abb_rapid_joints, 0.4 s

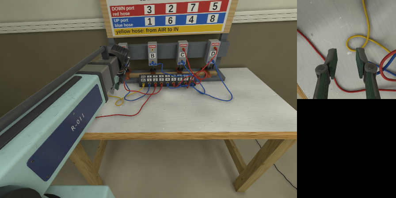R joints 9 88 61 61 21 -81 -73, 666 -14 129, 19 33 -92, 88 -47 1, 32. Torso joints 715. Base. Camera 27 -236 563, 78 4 -62, 2 -100 -5
MoveAbsJ [8.9,88.5,60.6,60.6,21.3,-81.0,-72.7], vmax, fine, tool0;
g_MoveTo 31.7;
Set_torso [714.9];
Set_base [0.0,0.0,0.0];

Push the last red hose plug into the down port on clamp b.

MoveAbsJ [-0.2,84.3,41.0,41.0,24.2,-84.9,-92.5], vmax, fine, tool0;
Set_base [-0.1,0.0,0.0];
